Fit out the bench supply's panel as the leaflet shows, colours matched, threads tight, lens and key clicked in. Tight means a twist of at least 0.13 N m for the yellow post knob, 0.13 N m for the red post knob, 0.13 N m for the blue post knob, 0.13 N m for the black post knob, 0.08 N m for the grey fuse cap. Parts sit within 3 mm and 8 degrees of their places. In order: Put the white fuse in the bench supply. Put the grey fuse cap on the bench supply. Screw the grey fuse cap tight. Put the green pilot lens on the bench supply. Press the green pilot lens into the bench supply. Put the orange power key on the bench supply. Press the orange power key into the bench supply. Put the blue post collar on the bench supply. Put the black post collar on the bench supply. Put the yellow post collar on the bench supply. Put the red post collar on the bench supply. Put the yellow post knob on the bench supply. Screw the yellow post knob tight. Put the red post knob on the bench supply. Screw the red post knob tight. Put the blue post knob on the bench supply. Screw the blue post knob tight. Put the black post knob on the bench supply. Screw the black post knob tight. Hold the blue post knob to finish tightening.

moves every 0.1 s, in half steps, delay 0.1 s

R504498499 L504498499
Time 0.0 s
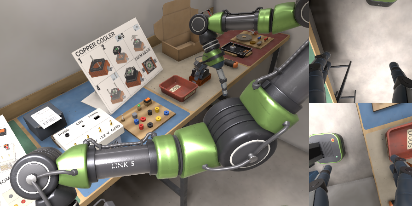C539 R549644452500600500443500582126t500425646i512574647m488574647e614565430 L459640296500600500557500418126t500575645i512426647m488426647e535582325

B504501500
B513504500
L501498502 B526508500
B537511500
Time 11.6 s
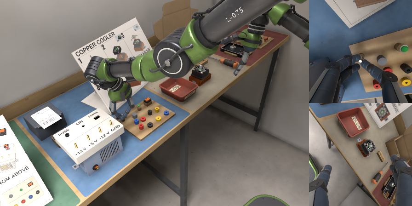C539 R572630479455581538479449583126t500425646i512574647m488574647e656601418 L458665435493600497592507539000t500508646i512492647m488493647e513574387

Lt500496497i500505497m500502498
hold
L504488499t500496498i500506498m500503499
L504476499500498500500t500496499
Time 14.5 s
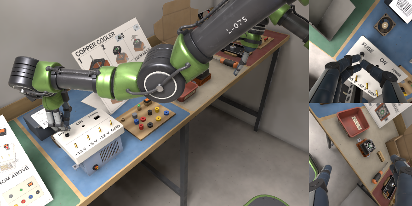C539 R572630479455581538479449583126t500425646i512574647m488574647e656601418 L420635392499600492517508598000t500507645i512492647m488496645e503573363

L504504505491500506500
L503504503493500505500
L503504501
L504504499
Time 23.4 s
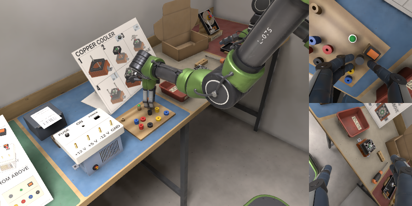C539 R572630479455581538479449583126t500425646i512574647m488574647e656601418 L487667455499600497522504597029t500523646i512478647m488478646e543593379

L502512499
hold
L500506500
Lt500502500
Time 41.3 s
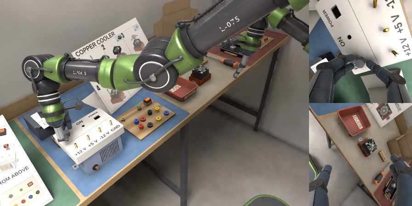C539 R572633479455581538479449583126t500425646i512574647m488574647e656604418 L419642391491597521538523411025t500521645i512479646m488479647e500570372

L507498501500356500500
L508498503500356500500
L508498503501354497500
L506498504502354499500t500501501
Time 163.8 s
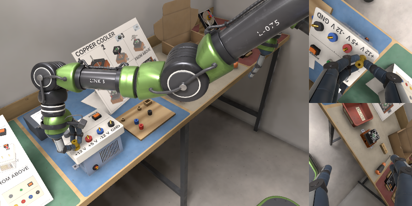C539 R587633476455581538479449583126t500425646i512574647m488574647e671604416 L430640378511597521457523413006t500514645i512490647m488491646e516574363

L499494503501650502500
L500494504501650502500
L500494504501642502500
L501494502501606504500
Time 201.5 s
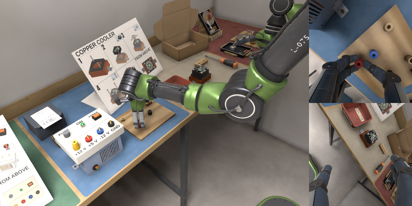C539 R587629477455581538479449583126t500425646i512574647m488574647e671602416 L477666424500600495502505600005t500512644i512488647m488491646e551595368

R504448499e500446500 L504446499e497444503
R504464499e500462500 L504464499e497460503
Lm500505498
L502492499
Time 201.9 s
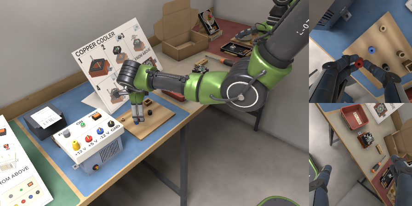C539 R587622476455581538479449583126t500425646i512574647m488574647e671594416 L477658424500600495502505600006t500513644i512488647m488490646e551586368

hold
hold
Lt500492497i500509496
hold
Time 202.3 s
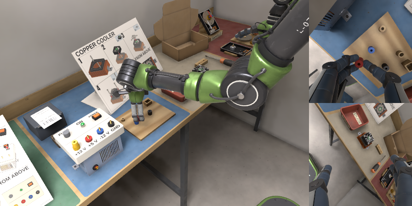C539 R587622477455581538479449583126t500425646i512574647m488574647e671593416 L477658424500600495502505600006t500513644i512488647m488490646e551585368

Lm500506498
L502490499500492500500
L502482499500482500500
L499464496500470500500
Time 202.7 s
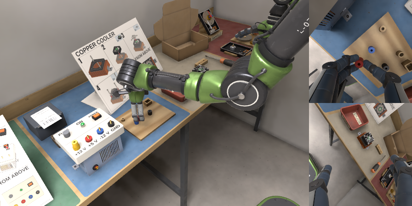C539 R587622476455581538479449583126t500425646i512574647m488574647e671593416 L477657424500600495499505600006t500513644i512488646m488490646e552585368

L495446493500460500500
L484426483500452500500
L474414472500448500500
L455412451500448500500
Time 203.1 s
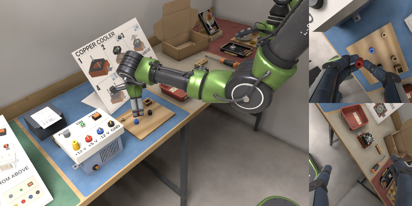C539 R587622477455581538479449583126t500425646i512574647m488574647e671593416 L475648422501600495476505597006t500513644i512488646m488490646e554587366

L435418435498448501500
L420432418498448501500
L410446409498448501500
L406464404500448500500
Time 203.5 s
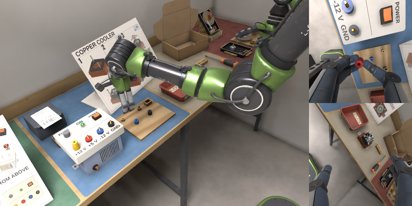C539 R587622477455581538479449583126t500425646i512574647m488574647e671593416 L464636411503600495450505586006t500513644i512488646m488490646e550586364

L402476401500448500500
L406486404500448500500
L410490409498448501500t500491497i500509496
L420494420498448501500t500490496i500510496m500507497
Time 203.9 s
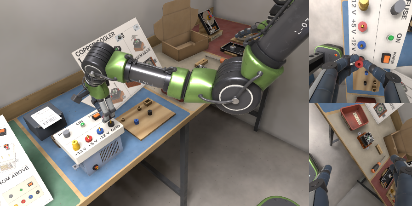C539 R587622476455581538479449583126t500425646i512574647m488574647e671593416 L448634397504600497428506569006t500513645i512489646m488490646e541582362

L434496432498450501500i500511496m500508497
L454498450499454503500
L469498465499460503500
L485500480499472503500
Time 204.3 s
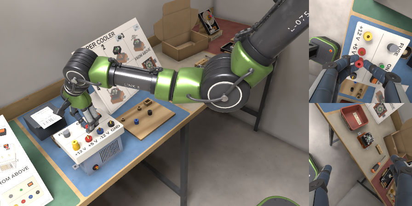C539 R587622476455581538479449583126t500425646i512574647m488574647e671593416 L439634387505600497413506548006t500513645i512489646m488491646e536579361

hold
hold
L502498499
hold
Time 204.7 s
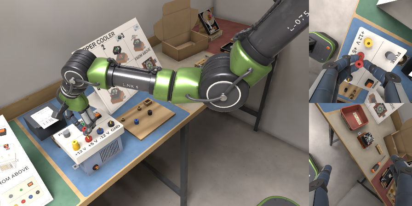C539 R587622476455581538479449583126t500425646i512574647m488574647e671593416 L438634386505600497409505542006t500513645i512489646m488491646e536579361

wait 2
L503498501499500498500
L503500501498500494500
L503504503497500493500
L503508503
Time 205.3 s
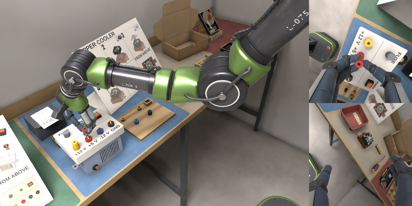C539 R587622476455581538479449583126t500425646i512574647m488574647e671593416 L438634386506600497409507542006t500513645i512489646m488491646e535578361

L504512500
L503510501
L504508499
L504508499
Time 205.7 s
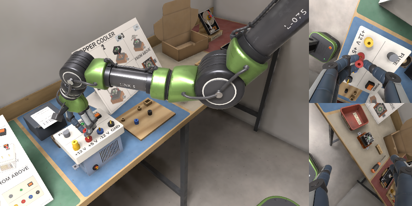C539 R587622476455581538479449583126t500425646i512574647m488574647e671593416 L438636387508600496410509542006t500513645i512489646m488491646e533577361

L504508499
L502508499
L502508499
L503510501
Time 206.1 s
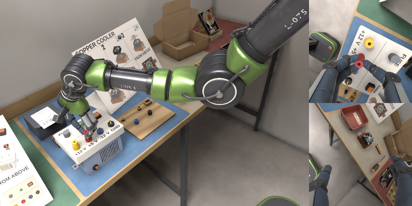C539 R587622476455581538479449583126t500425646i512574647m488574647e671593416 L438638387508600496410509542006t500513645i512489646m488491646e533577361

L504510500
hold
hold
hold
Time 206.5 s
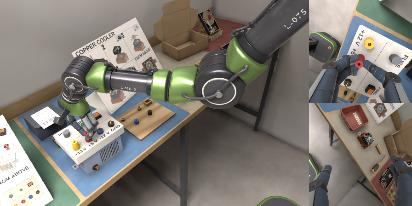C539 R587622476455581538479449583126t500425646i512574647m488574647e671593416 L438639387508600496410509542006t500513645i512489646m488491646e533577361

L504498499503512503500
L504496499505528507500
L504496499505560507500
L504496499504590505500
L504498499501612502500
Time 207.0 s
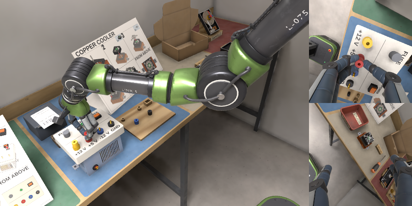C539 R587622476455581538479449583126t500425646i512574647m488574647e671593416 L438639387506600497415507553006t500513645i512489646m488491646e534578360

L504498500503624501500
L504496500503628501500
L504496500502628499500
L504496500502628499500
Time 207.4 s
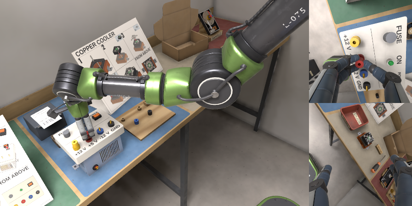C539 R587622476455581538479449583126t500425646i512574647m488574647e671593416 L438639387502600494470506595006t500513645i512489646m488491646e527573359

L504496499502630499500
L504496499502630499500
L506496498502624499500
L504496499502590499500
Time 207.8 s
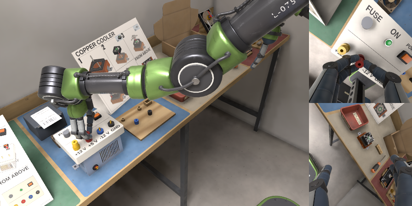C539 R587622476455581538479449583126t500425646i512574647m488574647e671593416 L439639387497600495538506592006t500513645i512489646m488491646e516562360

L504496500501552497500
hold
hold
hold
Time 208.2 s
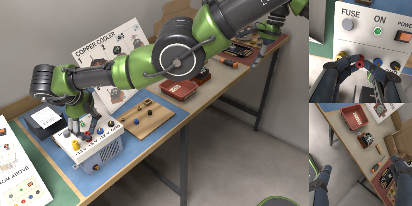C539 R587622476455581538479449583126t500425646i512574647m488574647e671593416 L439639387497600496564505577006t500513645i512489646m488491646e511557361

hold
L503498501491496506500t500492497i500508497m500505498
L503498503484484513500t500497499i500503499m500502499
L503498503479450513500t500501500i500499500m500499500
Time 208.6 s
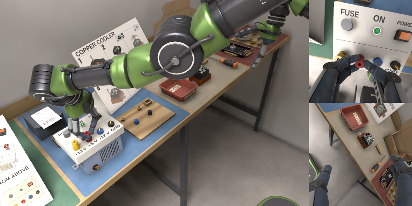C539 R587622476455581538479449583126t500425646i512574647m488574647e671593416 L439639387496600495564506577006t500513645i512489646m488491646e513559362

L501498504478414511500t500502500i500498500m500498500
L499500503481386507500t500504500i500497500m500497500
L497500503483374505500t500504500i500495500m500497500
L497498503488370503500t500505500i500494500m500493500
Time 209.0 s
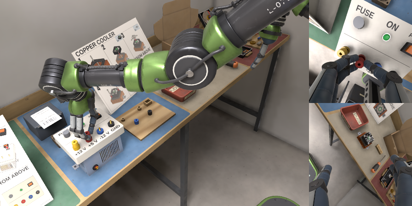C539 R587622477455581538479449583126t500425646i512574647m488574647e671593416 L438640387496598481525519595012t500516645i512487646m488487647e520567363

L498496501494368502500m500493499
L499496498499368503500t500501500
L499498498501368502500m500498500
L499498498501368502500
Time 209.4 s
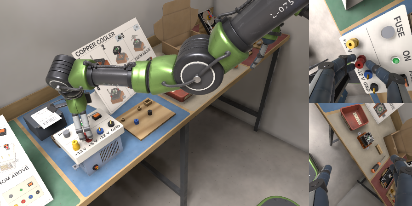C539 R587622476455581538479449583126t500425646i512574647m488574647e671593416 L438640387509597478465523591022t500520645i512482646m488481646e523569363

L499498498501374502500
L497496499499408503500m500501500
hold
L500498500499478503500
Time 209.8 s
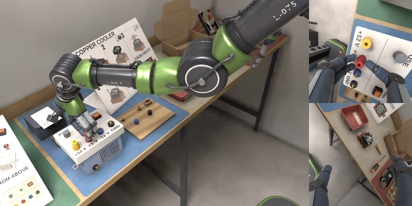C539 R587622476455581538479449583126t500425646i512574647m488574647e671593416 L438640386520597489416523550021t500519645i512481646m488481646e525571364

L504498500
hold
hold
L504498499
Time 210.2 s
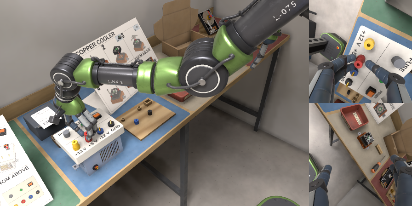C539 R587622476455581538479449583126t500425646i512574647m488574647e671593416 L437640387520597490412523541021t500519645i512481646m488481646e525571364

hold
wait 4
L506496498500502500500t500496500i500505500m500504500
L506496498502504499500
L504498499502508499500m500504500
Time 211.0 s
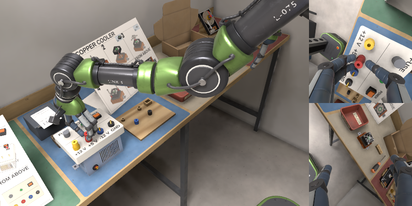C539 R587622476455581538479449583126t500425646i512574647m488574647e671593416 L437640386520597490412523542018t500518645i512483647m488483646e526571364

L504498500500512500500t500496500i500505500m500504500
L503498501500524500500i500505500m500504500
L505498502500540500500t500499500i500505500m500504500
L507498501500574500500t500502500i500505500m500505500
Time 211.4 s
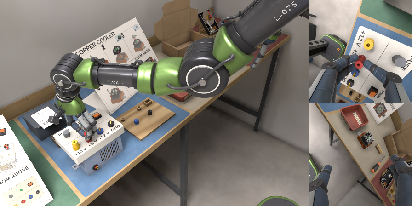C539 R587622476455581538479449583126t500425646i512574647m488574647e671593416 L438640386520597489414523547010t500515645i512488647m488486646e525571364

L508498503500608500500t500497499i500502499m500502499
L508498503500634500500t500491497i500505497m500503498
L508498503502646499500t500485494i500508496m500505497
L510496503502650499500m500506497
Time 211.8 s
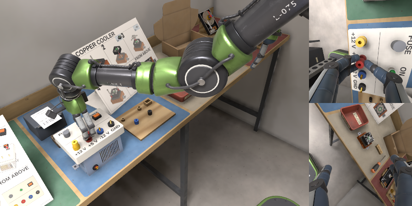C539 R587622476455581538479449583126t500425646i512574647m488574647e671593416 L438640387511597479454524586008t500515645i512490646m488489646e524570363

L511496500502650499500
L512494497502650499500i500509496
L511494496502650499500
L511494496502650499500
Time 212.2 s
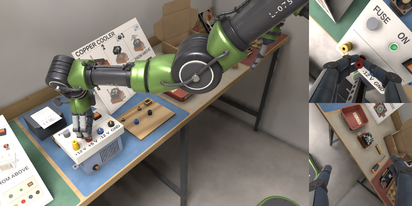C539 R587622477455581538479449583126t500425646i512574647m488574647e671593416 L439640387493597478530523592007t500513644i512490646m488490645e521567364

L509496494501650497500
L508494493499650498500
L508494493499650498500
L505494491499652498500
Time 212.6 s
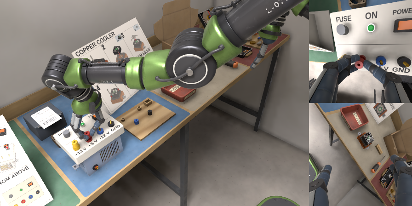C539 R587622477455581538479449583126t500425646i512574647m488574647e671593416 L439640387480597488583523550007t500513644i512490646m488490645e518565365

L505494491499652498500
L503494492499650498500
L501494491500650500500
L499494492498650501500
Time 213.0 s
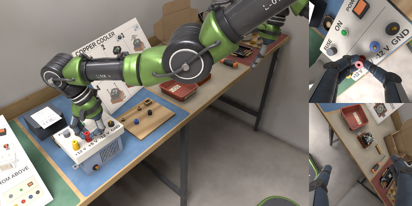C539 R587622476455581538479449583126t500425646i512574647m488574647e671593416 L439640386478597507594523474007t500513644i512490646m488490645e517563366

L500494494498650501500
L498494494498650501500
L496494495498652501500
L497494497498652501500
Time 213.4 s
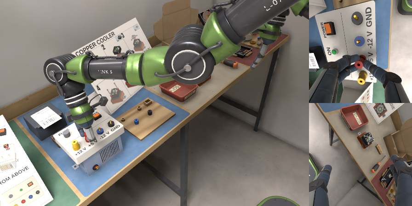C539 R587622476455581538479449583126t500425646i512574647m488574647e671593416 L439640385489597521546523414007t500513644i512490646m488489645e519564367

L497494497498644501500
L499494498498606501500
hold
hold
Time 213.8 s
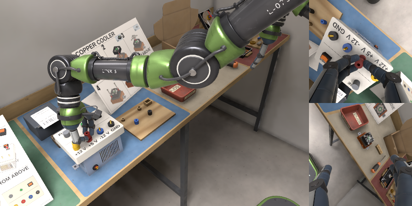C539 R587622476455581538479449583126t500425646i512574647m488574647e671593416 L438640385507597522474523406006t500513644i512489646m488489646e521567367

L504494499501508502500
L504494499501502502500t500490496i500511495
hold
Lt500492497i500508497m500505499
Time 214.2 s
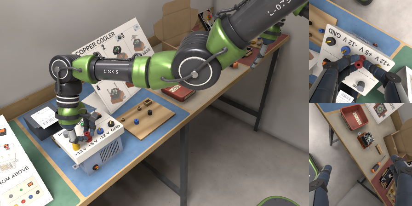C539 R587622477455581538479449583126t500425646i512574647m488574647e671593416 L438640385509597521463523410006t500513644i512489646m488489646e522568366

L504494499500494500500t500497499i500503499m500502500
L504496499500482500500t500501500i500499500m500499500
L506496498500446500500t500502500i500498500m500498500
L508498499500408500500t500503500i500497500m500497500
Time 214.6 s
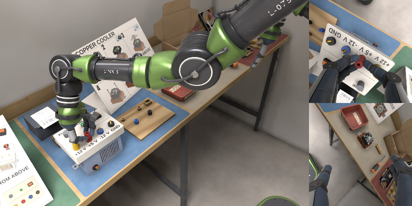C539 R587622476455581538479449583126t500425646i512574647m488574647e671593416 L438640385508597521466523409008t500514645i512488647m488488646e522568366

L510498498500378500500t500504500i500496500m500497500
L511498500500364500500
L511498500500360500500
L509496501499360498500i500497500m500498500
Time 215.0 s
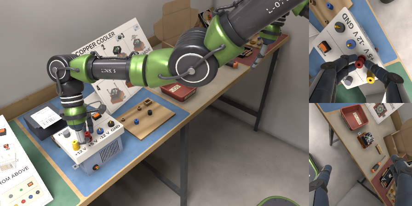C539 R587622476455581538479449583126t500425646i512574647m488574647e671593416 L439640385493597522527523407016t500518645i512484647m488484646e520565367

L509498501499358498500m500498500
L509496501499358498500t500501501m500498500
L508496503499358498500
L508496503499358498500m500499500
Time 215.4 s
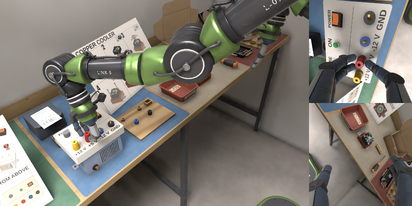C539 R587622476455581538479449583126t500425646i512574647m488574647e671593416 L439640386480597511584523452019t500519645i512482647m488483646e517563366

L506498504501358497500
L506498504502358499500
L503498503502358499500
L503496503500358500500
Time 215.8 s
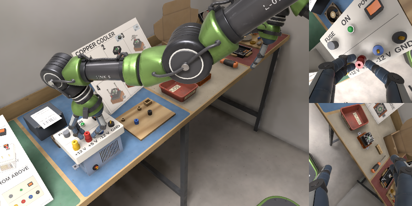C539 R587622476455581538479449583126t500425646i512574647m488574647e671593416 L439640386478597494594523524020t500519646i512482647m488482646e518564365

L501496504502358499500
L500496504502358499500
L500498504502358499500
L499498503502358499500
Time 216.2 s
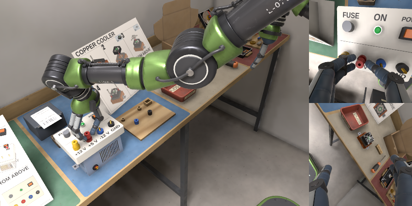C539 R587622476455581538479449583126t500425646i512574647m488574647e671593416 L439640387486597482559523577020t500519646i512482647m488482646e519565364

L498496501501358502500
L497498499501358502500
L497498499501358502500
L497496499501358502500
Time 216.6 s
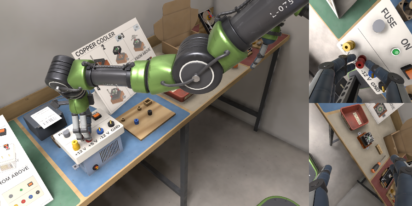C539 R587622476455581538479449583126t500425646i512574647m488574647e671593416 L438640386503597477489523597020t500519646i512482647m488482646e522568363

L499498498501358502500
L499496498501364502500
L500496500501400504500
L500496500501442504500
